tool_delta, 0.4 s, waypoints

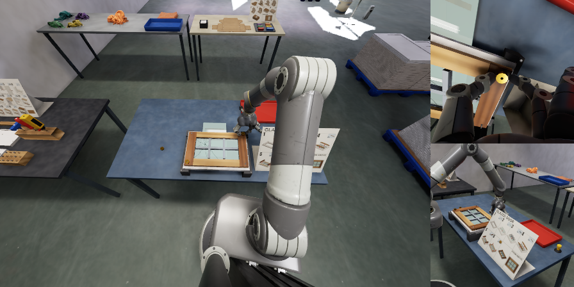R 187 760 578, 0 100 -1, 97 0 26, 27, tips 0 -26 176, 30 123 158, 0 24 178, -30 120 161. Base. Head 11 57. Camera 1681, 0 84 54, 100 0 0

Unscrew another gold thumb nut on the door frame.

R500501500500501528494t500500500i500502498m500495500r500505495 E500500
